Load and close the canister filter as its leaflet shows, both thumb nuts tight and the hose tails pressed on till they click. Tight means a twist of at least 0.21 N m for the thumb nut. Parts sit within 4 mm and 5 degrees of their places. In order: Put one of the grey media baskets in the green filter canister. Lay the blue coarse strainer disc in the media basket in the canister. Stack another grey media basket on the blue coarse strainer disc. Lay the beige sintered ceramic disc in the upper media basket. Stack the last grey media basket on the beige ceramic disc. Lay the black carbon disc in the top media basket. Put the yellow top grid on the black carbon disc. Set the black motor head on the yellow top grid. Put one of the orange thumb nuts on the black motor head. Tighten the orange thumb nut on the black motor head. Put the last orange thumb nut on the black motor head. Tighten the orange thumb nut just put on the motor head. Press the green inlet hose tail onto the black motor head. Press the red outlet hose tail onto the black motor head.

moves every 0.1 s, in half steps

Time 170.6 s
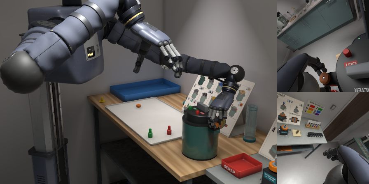C518 R512552466500600500596500470096t515488623i521606624m504606625r487607622l472604602e436542426 L577634564500600500567500574030t514474624i524428625m507430625r490457556l478458551e531577618

L491504505503464500500i500501500m500500499
L495502504500446500500m500501499e475526563
L498500501500438500500
L500500500500442500500
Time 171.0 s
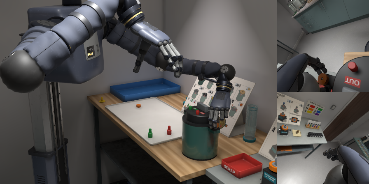C518 R512552467500600500595500470096t515488623i521606624m504606625r487607622l472604602e436542426 L576634564499600501534499594030t514474624i524429625m507429624r490457556l478458551e526582630

L500500500500456500500
L500500500500470500500m500503500
L502500499499484498500
L501500502
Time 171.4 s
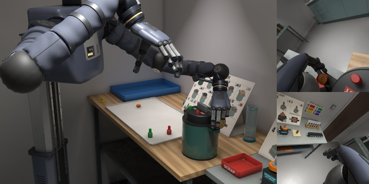C518 R512552466500600500595500470096t515488623i521606624m504606625r487607622l472604602e436542425 L577634564500600501515499599029t514474624i524429625m507431624r490457556l478458551e523585636

Lm499503499
Li500501500m499500500r500502505l500502504
Lt501492501i500509501m500499501r500503510l501503509
Lt501498500i500501500m500500501
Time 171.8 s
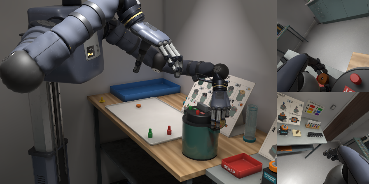C518 R512552466500600500595500470096t515488623i521606624m504606625r487607622l472604602e436542425 L577634564500600501516499599024t515471625i524433626m506429625r490460563l479461557e522585636

Lt501492498i499502499m500504499r500500503l501500502
Lt502486494i499505497m500509497r500500497l501500498
Lt501490496i499505498m500507497r500500497
Lt500493498i499503499m500506498r500500497l501500497
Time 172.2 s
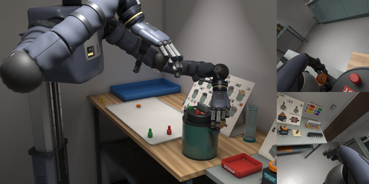C518 R512552467500600500595500470096t515488623i521606624m504606625r487607622l472604602e436542425 L577634564500600501516499599020t516468623i523434624m506431624r490460562l479461557e522585636

L500498500500506500500t500492497i499504499m500507498r500500497
L500498500500514500500l500500498
L500500500500526500500t500489497i500506499m500508498r500499497l500500498
L501500502500538500500l500500498
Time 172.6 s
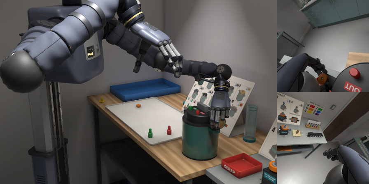C518 R512552467500600500595500470096t515488623i521606624m504606625r487607622l472604602e436542425 L577634564500600500530500595020t517468623i524434625m506432624r490459559l479461554e524584633

L501498502501550502500t499487497m500508498r500499497l500499498
L500500503501556502500t498485495i499507498m500509497
L498500501500558500500t497483494i499509497m500511496r499499498l500499499
L498500501500560500500l500499499
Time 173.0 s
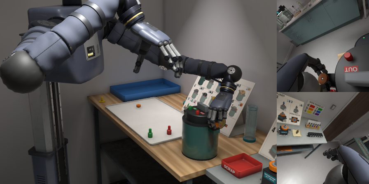C518 R512552466500600500595500470096t515488623i521606624m504606625r487607622l472604602e436542425 L577634564500600501566500575018t520467623i524435624m506433624r490458556l478460552e530579622

L500498503500554500500t495483494r500499499l500499499
L498498504500546500500r500499499l500499499
L498500504500538500500
L498500504501532502500t493483494
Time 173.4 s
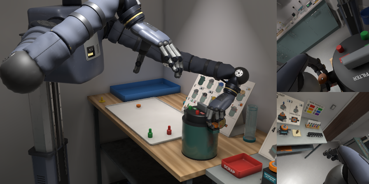C518 R512552466500600500595500470096t515488623i521606624m504606625r487607622l472604602e436542425 L577634564499600501586500551017t520466623i524436624m506432624r490457555l478459551e533573610

L501498504502524499500
L501498502500516500500t492484493i499504499
L502500499500510500500
hold
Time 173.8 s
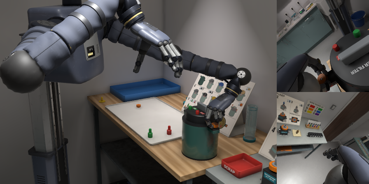C518 R512552467500600500596500470096t515488623i521606624m504606625r487607622l472604602e436542426 L577634565499600501591500541016t519465623i524437624m506432625r490457555l478459551e534570605

Lt491485494m500512496
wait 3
Lt494490496i500503499m501508497
Lt499498499i500501500m500502499
Lt500501500i500499500m500499500
Lt500502500i500497500m500498500
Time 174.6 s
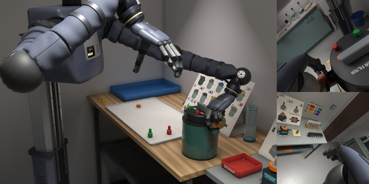C518 R512552467500600500595500470096t515488623i521606624m504606625r487607622l472604602e436542425 L577634565500600501591500541019t520467623i524436624m505431625r490457555l478459551e534570605

Lt499503500i500497500m500497500
hold
Lt499501500m500499500
Lt498505501i500499501m501502500r500501504l501501504
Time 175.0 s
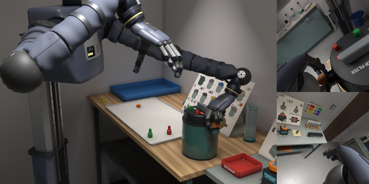C518 R512552466500600500595500470096t515488623i521606624m504606625r487607622l472604602e436542425 L577634564500600501591500541024t518470623i524433624m505428625r490457556l478459551e534570605

Lt497506501i500498501m501502500l500501503
Li500498501r500502506l501502506
Li500498500r500500504
Lr500499503l501501504
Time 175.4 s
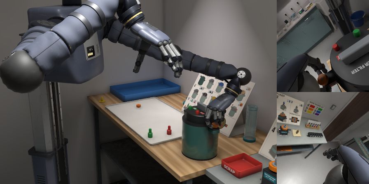C518 R512552467500600500595500470096t515488623i521606624m504606625r487607622l472604602e436542425 L577634564500600501591500541030t516475624i524431625m506430625r490459562l479461557e534570605

Lt499501500r500500502
L500500503
Lr500501501
L500500503
hold
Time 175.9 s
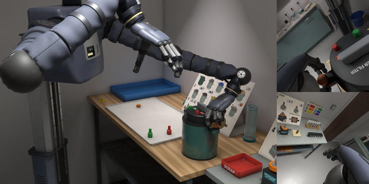C518 R512552466500600500595500470096t515488623i521606624m504606625r487607622l472604602e436542425 L577634565500600501591500541031t515476624i524430625m506429625r490459564l479461559e534570605

hold
L502500496500484500500
L504498492499464498500
L503498495499436498500
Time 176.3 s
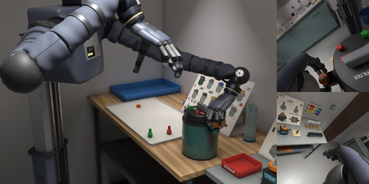C518 R512552466500600500595500470096t515488623i521606624m504606625r487607622l472604602e436542425 L578634563500600501582499558031t515476624i524430625m506430625r490459564l479461559e533572609

L503500500499410498500r500500501e473552611
L501500504499396498500
L498498504497392500500
L498498501497392500500
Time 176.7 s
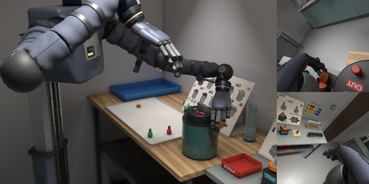C518 R512552467500600500595500470096t515488623i521606624m504606625r487607622l472604602e436542425 L578634564500600501518499598032t515476624i524429625m506430625r490459565l479461559e525583632

L499500498499394498500
L500500500500396500500i499501500e450534552
L500500500498400501500
L498500501498402501500
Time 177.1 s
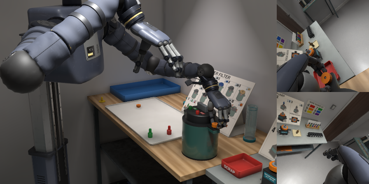C518 R512552466500600500595500470096t515488623i521606624m504606625r487607622l472604602e436542425 L578634564500600500445499584030t515475624i523430625m506430625r490459565l479461559e514591644

L496502501500402500500
L497500500500398500500t501502501
L499500498500392500500r500500501
L499502498502390499500l500500501
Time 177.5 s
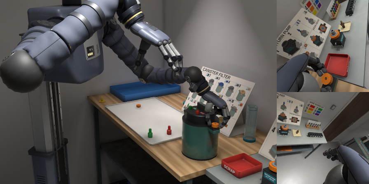C518 R512552467500600500595500470096t515488623i521606624m504606625r487607622l472604602e436542426 L577634565500600499402500521032t515477625i523430625m506430625r490460565l479461559e508600637

L499502498503388500500
L497502500501392502500
L496502498501404502500
L496502498504424502500t500499499
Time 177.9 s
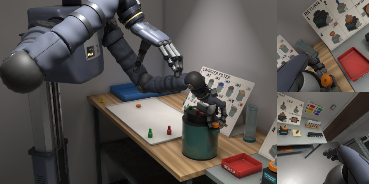C518 R512552466500600500595500470096t515488623i521606624m504606625r487607622l472604602e436542425 L577634564501600498414500449033t515478625i523430625m506430625r490459566l479461560e505605616

L496500498504448502500
L499500498501470502500i501500500
L500502500501488502500t500499500
hold
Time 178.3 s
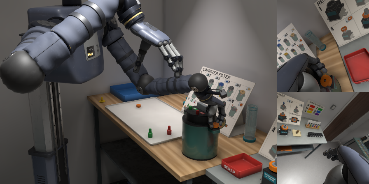C518 R512552466500600500595500470096t515488623i521606624m504606625r487607622l472604602e436542425 L577634564501600500425500434033t515477624i524430625m506430625r490459566l479461560e506604607

hold
Lt500501500i500507500m500507500
Lt500498500i500502500m500501500
Lt501490498i499503499m500503499r500500499l500500499
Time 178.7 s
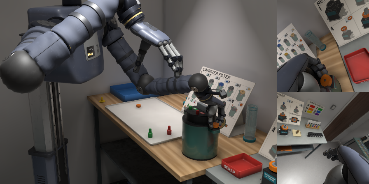C518 R512552467500600500595500470096t515488623i521606624m504606625r487607622l472604602e436542426 L577634564500600500425500434029t515477624i524433625m506433625r490459566l479461560e506604607

Lt501480495i499506498m500506497r500500497l501500497
Lt502475493i498510498m500510497
Li499508498r500500497l501499497
L502498503500504500500t502479493i499511497m500506498r500500497l501500497
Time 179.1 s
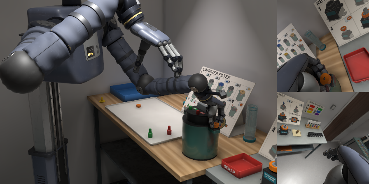C518 R512552466500600500595500470096t515488623i521606624m504606625r487607622l472604602e436542425 L577634564500600500425500434020t515471624i524435625m506438624r490459562l479461556e506604607

L501498504500512500500t502479493m500507497r500500497l500500498
L501500504500528500500r500500497l500500498
L502500503500546500500r500500497l500500498
L502500503500560500500e502502564
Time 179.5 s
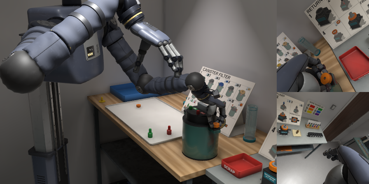C518 R512552466500600500595500470096t515488623i521606624m504606625r487607622l472604602e436542425 L577634564500600500411500455019t518471624i524435625m506440623r490460559l479461553e505605613

L501500502500568500500t499479493i498512497m500504499r500499498l500499498
L503498500498568501500
L503500498498562501500
L502500496499552498500t494480493i499514495m500501499r499499499l500499499
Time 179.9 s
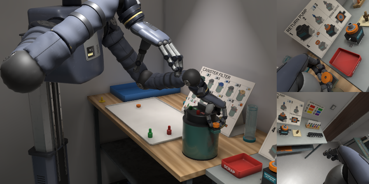C518 R512552467500600500596500470096t515488623i521606624m504606625r487607622l472604602e436542426 L577634565500600501400500500017t522470624i523433625m506442622r490459557l479460552e505604627

L500498497499544498500
L500500497498534501500
L501500494498524501500t492481493r500499499l500499500
L499498493500516500500t498481494i499516496m500504499
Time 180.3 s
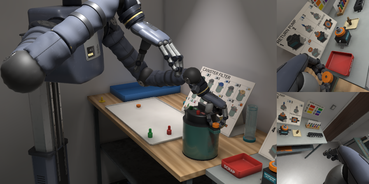C518 R512552467500600500596500470096t515488623i521606624m504606625r487607622l472604602e436542426 L577634565500600500402500521015t516468623i523433625m506443622r490458556l478458551e506602633

hold
L498500494
Lt503485495i498517495m500502500
Lt504485495m500502500
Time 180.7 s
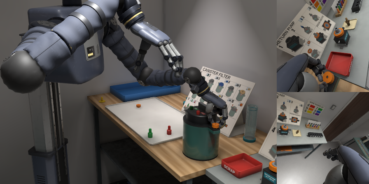C518 R512552467500600500595500470096t515488623i521606624m504606625r487607622l472604602e436542425 L578634565500600501403500523008t511464622i524436625m506447621r490457556l478458551e506602634

Lt504484495i497517495
Lt505483495m500502500
Lt504489497i498512496m500499501
Lt504493498i499510497m500497502
L498496497t504496499i500509497m500495502
L498488497t504497500i500508498m500495502r500499500
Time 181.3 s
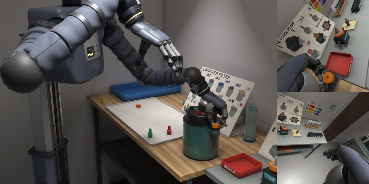C518 R512552467500600500595500470096t515488623i521606624m504606625r487607622l472604602e436542426 L578634565500600501403500523010t512466623i524436626m506445623r490457556l478458551e506602634

L498478497t504498500i499507498
L498466497t503498500m500498501r500500501l501501501e514488502
L498464497i499505499m500498501r500501502
L497476500t501497499m500499500r500501502l501501502
